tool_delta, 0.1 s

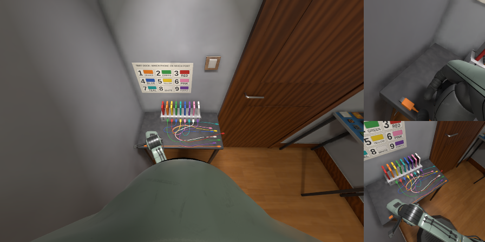R -241 826 377, -23 97 -10, -16 7 99, 10, tips 22 36 128, 24 77 130, 8 52 89, -13 48 80. Base. Camera 1644, 0 82 58, 100 0 0

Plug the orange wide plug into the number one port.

R500501502500500500499t500501500i500500500m500500500r500500500
